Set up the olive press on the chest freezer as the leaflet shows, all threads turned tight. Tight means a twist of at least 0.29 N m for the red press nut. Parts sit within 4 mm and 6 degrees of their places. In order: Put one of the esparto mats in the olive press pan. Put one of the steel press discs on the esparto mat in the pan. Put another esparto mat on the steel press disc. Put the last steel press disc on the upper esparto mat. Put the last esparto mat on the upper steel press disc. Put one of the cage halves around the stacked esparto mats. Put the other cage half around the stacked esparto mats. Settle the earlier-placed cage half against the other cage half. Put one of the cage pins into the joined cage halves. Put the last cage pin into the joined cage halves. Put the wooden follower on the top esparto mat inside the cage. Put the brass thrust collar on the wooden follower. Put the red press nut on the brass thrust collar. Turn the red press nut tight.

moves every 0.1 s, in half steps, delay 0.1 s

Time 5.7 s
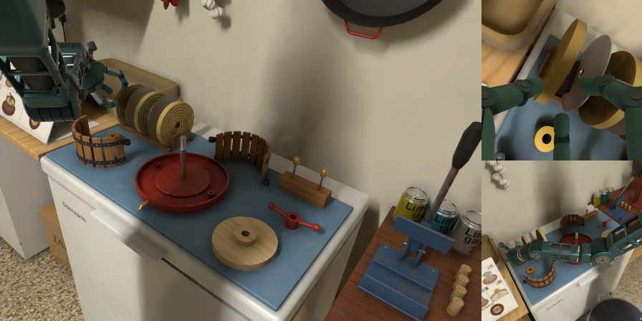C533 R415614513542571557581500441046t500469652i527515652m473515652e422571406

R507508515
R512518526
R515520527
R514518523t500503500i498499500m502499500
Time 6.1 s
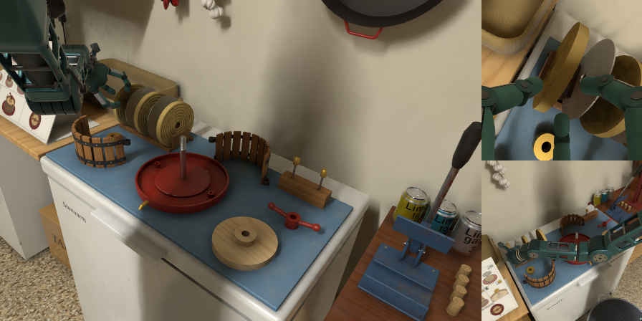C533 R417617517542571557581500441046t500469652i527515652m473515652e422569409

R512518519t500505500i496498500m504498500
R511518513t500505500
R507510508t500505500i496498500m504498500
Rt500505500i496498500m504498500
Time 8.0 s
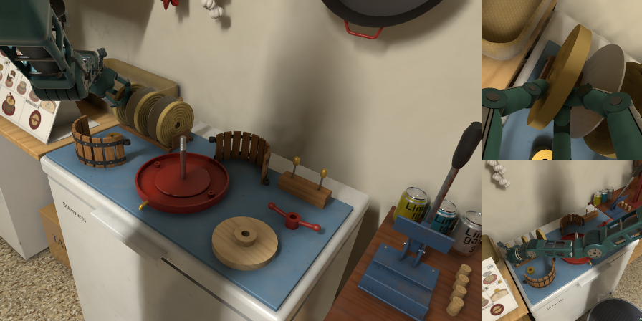C533 R419621521542571557581500441010t500476654i507504648m493504648e423564414

R500470500
R500444500i476485478m525484477
R496426495i476485477m524484477
R491420486t500539476i476484478m524484477
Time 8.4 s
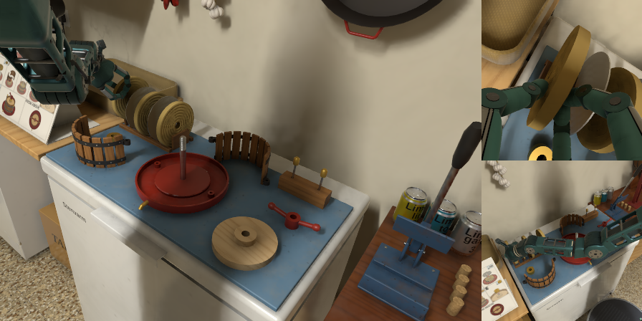C533 R419613521541571557581500441010t500475654i506504648m493504648e423566413

R478410471i477484478m524484477
R468402458i477484478m524484477
R463396449i477484478m524483477
R467400443500500494500i477484478m524483477
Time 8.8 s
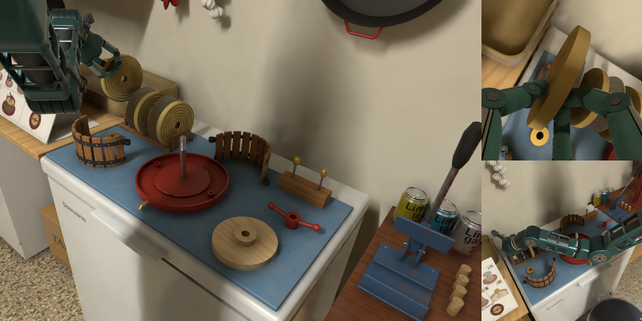C533 R414593514541571557581500441010t500476654i506504648m493504648e422569409

R495426432497498476500i477484478m523483477
R528456422494496456500i477483478m523483477
R552484419491494444500i478483479m523483478
R565502419487492439500i478483479m523482478
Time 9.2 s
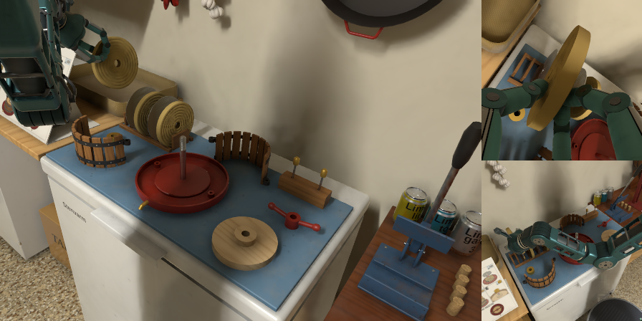C533 R416579498554562557581481444010t500476654i506504648m493504648e419572403

R569514420485490438500i478483479m523482478
R571520419485490438500i478483479m523482478
R574524416483490438500i478483479m522482478
R574526414479490440500i479483479m522482478
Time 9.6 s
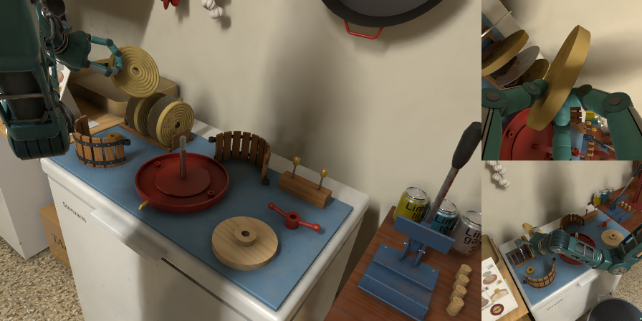C533 R432581481573539556567442454010t500476654i506504648m493504648e422581389

R573530412477492440500i479483479m522482478
R574534409476490443500i479482479m522482478
R574538409472488446500t500539475i479482479m522482478
R574542409471488448500i479482479m522482478
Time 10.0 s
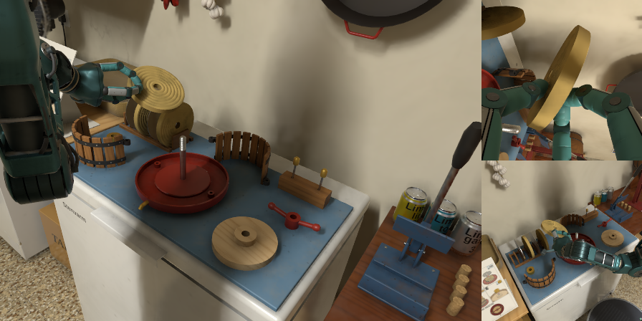C533 R448587462580515558538412471010t500476654i506504648m493504648e430588369

R570550411470488453500i479482480m522482479
R563554415472488458500i480482480m521481478
R552548431477488467500i480482480m521481478
R537538451483492478500i480482480m521481479
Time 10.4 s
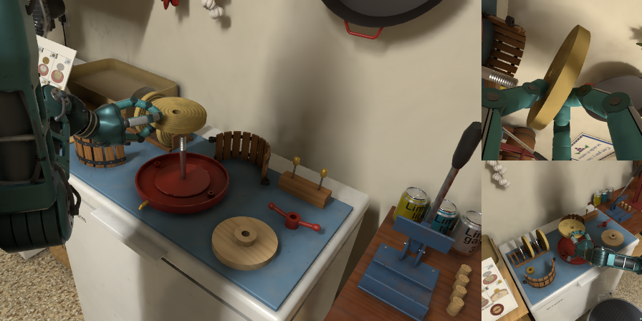C533 R463598443576502565508400494010t500476653i506504648m493504648e439588345

R519520473490496488500i480482480m521481479
R506506492i480482481m521481479
Ri481482481m521481479
Ri481482481m521481479
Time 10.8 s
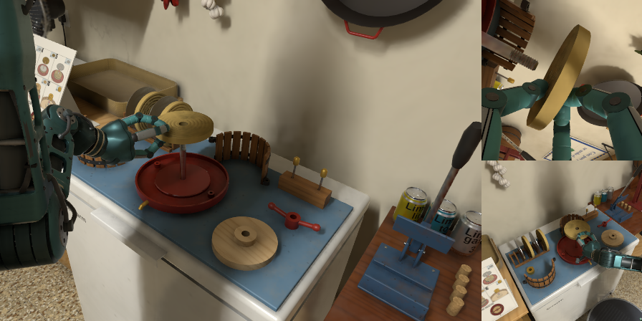C533 R466601438574500567500400500010t500476653i506504648m493504648e441586336

R500502500i481482481m520481479
R497514497502502499500t500540475i481482481m520481479
R494528495i481482482m520481480
R495534497i482482482m520481480
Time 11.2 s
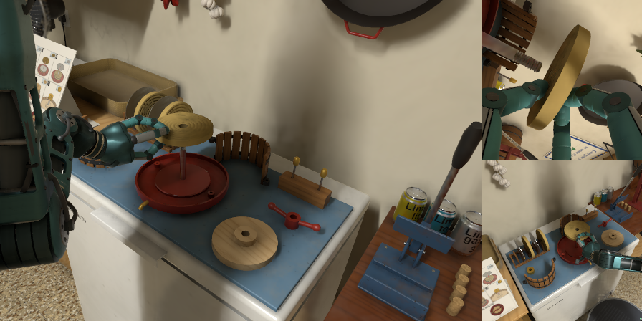C533 R466603438575500566500400499010t500476653i506504648m493504648e441586336

R498534501498500501500i482482482m520481480
R500538500495500504500i482482482m520481480
R500544500492500509500i482482482m519481480
R501548502491500511500i482482482m519481480
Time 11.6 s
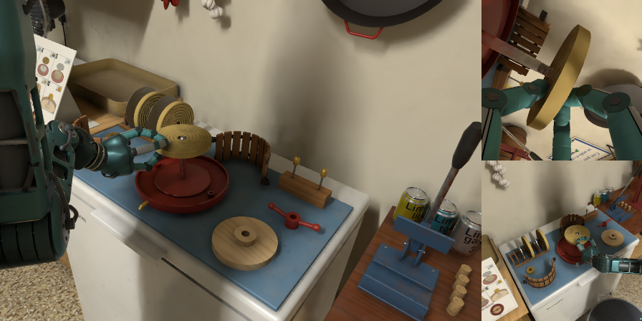C533 R465612438575503566502400502010t500476653i506504648m493504648e441586337

R503550501490500514500i482482482m519480480
R503550501488500514500i483482482m519480480
R503548501489500512500t500532483i486486488m515485486
R501534502492500509500t500512496i495495497m505494496
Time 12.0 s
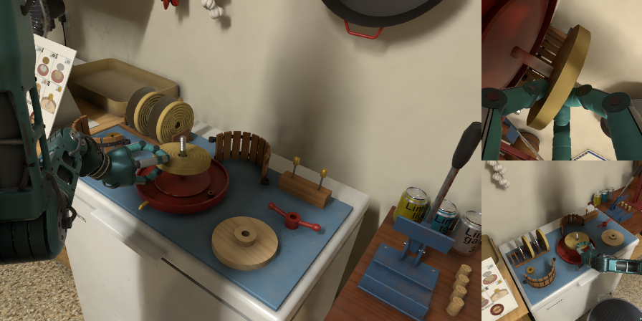C533 R466623438574516565512401510010t500476653i506504648m493504648e440587338

R501518502495500506500t500499500i501500500m499500500
Rt500499500i501501500m499501500
R500498500t500499499i502501500m498501500
Rt500500499i502501500m498501500
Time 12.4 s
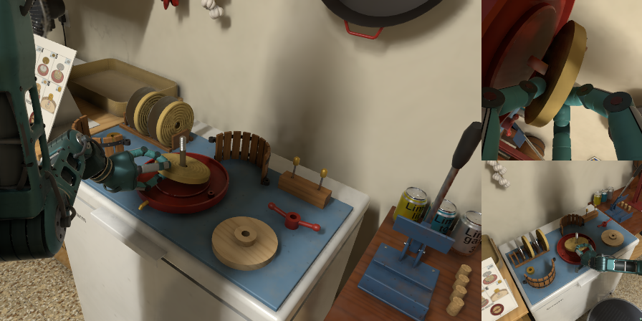C533 R466627439574520565515402513015t500471654i508505648m492505648e439587340

Rt500498499i507504501m493504501
Rt500499499i511506503m490506503
Rt500500498i511506503m489506503
R499500496499500503500t500501498i508505503m492505503
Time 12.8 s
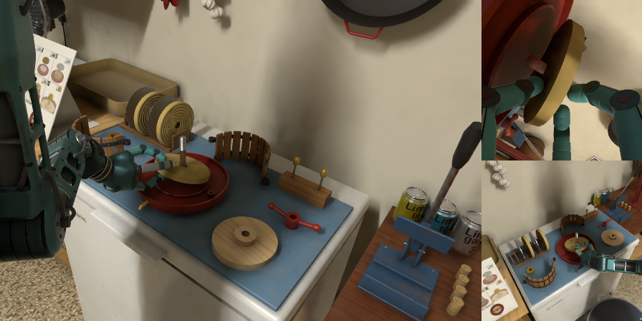C533 R466627439574520565515402513028t500469653i516509650m484509650e439587340

R488500489491500511500t500502499i505503502
R479502479481498521500t500502499m497502501
R473500475478498524500
R471494474479500521500
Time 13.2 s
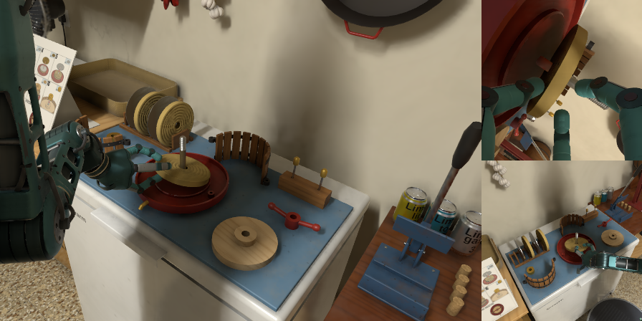C533 R463627435570533563525406522037t500470652i522513652m478513652e439587338

R469472474488500514500t500501500
R469448482496502508500t500500501i498499500m502499500
R466444513504510513500t500502501i497498500m504498500
R461450550510520524500t500503501
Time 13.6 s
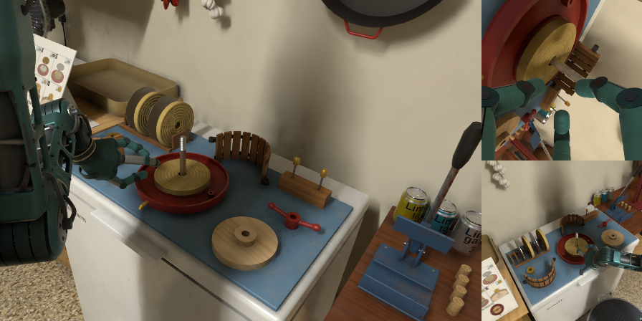C533 R456620431567545559535411528036t500471652i521512652m478513652e440587338

R459462584515528535500t500504500
R460474605516530539500t500505500
R462480611517532541500t500503499i496498499m504498499
R463480608518532543500t500510496i486492494m513492494
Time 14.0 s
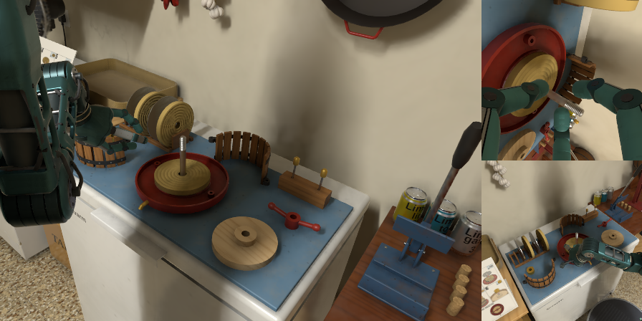C533 R447613449565556551561421509028t500476652i519511652m481511652e435589357

R464478606518532543500t500502499i498499499m502499499
R466478605516532543500t500499502i504502502m496502502
R466480605516530543500
R467484607516530543500i505503502
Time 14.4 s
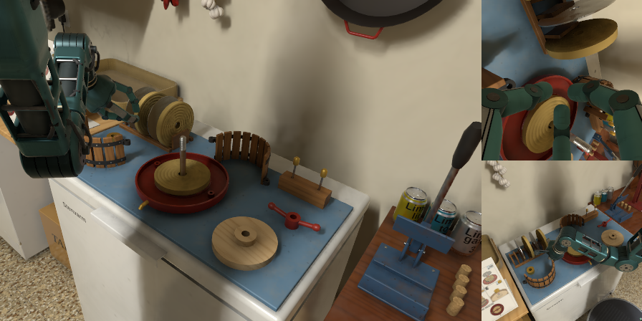C533 R439609472557570543582445483022t500479652i516509652m484509651e431585381

R469488606516530543500
R472490605516530543500
R474496605514532544500
R477504601513530542500
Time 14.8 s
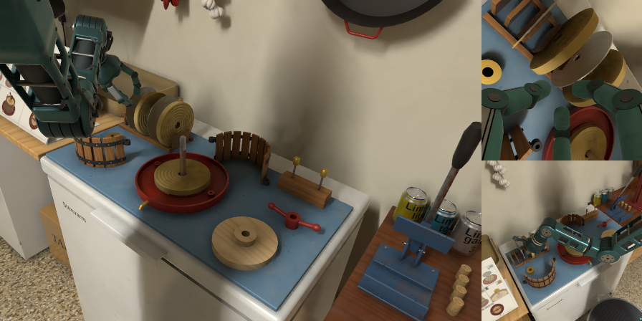C533 R431607495542582540587476458027t500478653i519511653m482511653e430576400

R483508587513526536500
R489510566510520526500
R494508535507510515500
R499504511
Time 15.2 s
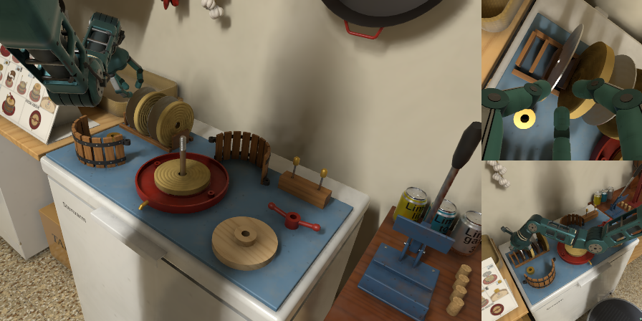C533 R428608513529588539581499441027t500478653i519511653m482511653e431566414

hold
hold
hold
hold
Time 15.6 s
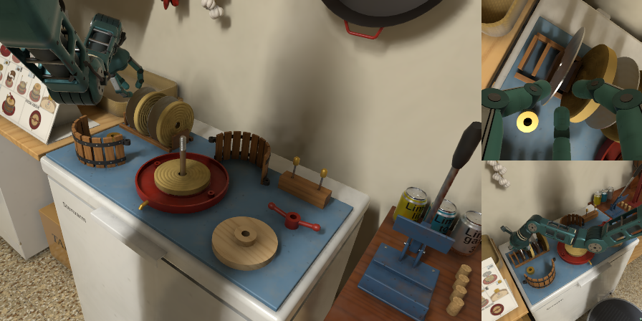C533 R428608513528587540581501441027t500478653i519511653m482511653e431566414

R507516508
R511530515
R513534515500502500500
R511530513t500504500i497498500m503498500
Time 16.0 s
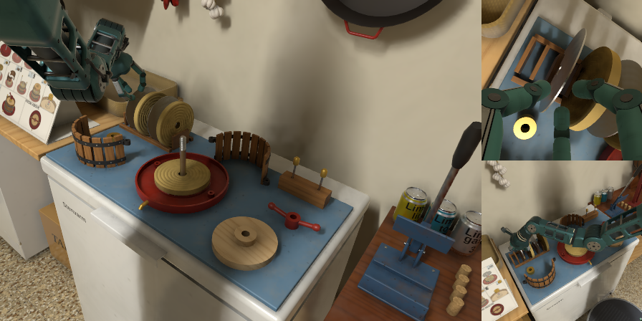C533 R429613515529587540581500441027t500478653i519511653m482511653e431564416

R508526512500500500500t500506500i495497500m505497500
R507524510t500506500
R506514506t500506500i495497500m505497500
Rt500506500i495497500m505497500
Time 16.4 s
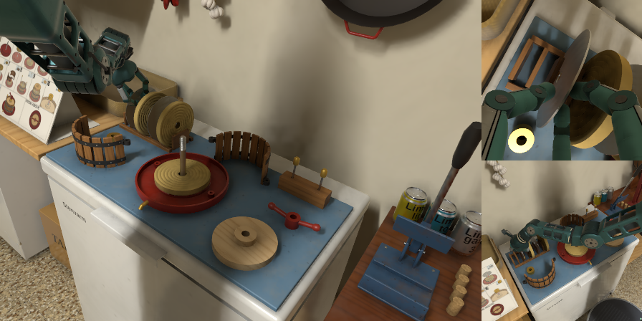C533 R431618517529587539581500441017t500484653i515509653m486508653e432561418

Rt500506500i495497500m505497500
Rt500507499i495497499m505497499
Rt500507499i495497499m505497499
Rt500501499i495497499m501499499
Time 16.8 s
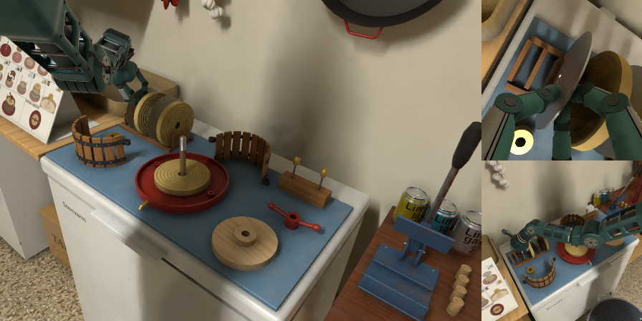C533 R431618518529587539581500441005t500490654i510506653m491505653e432561419

R500502500i494497500
Rt500509496i492495496m508495496
Rt500522488i479488484m523487484
R500500500t500533478i468481469m534480470
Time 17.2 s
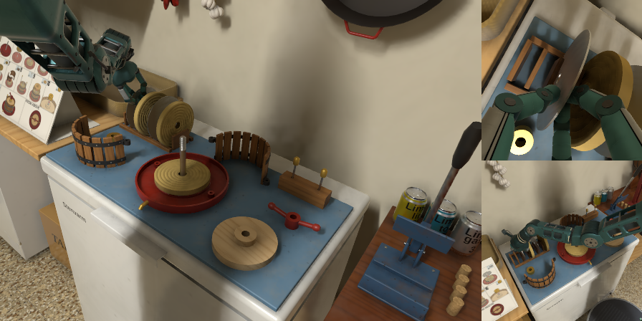C533 R431618518529587539581500441001t500490653i507504653m492504652e432561419

Rt500535474i465480463m535479465
Ri466480465m534480466
R500494500m535480465
R500470500t500534475
R500442500i466480464
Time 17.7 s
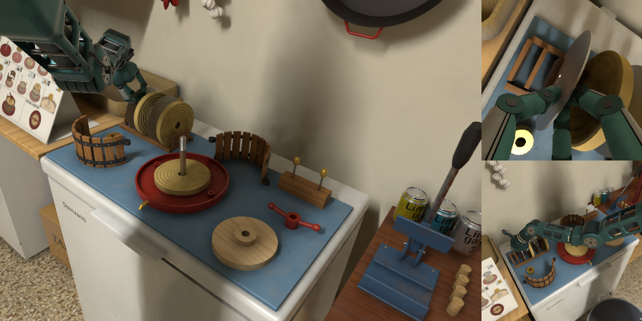C533 R431618517529587539581500441000t500491653i505503652m495503651e432561419

R496424495
R489416485
R478404469
R467396456
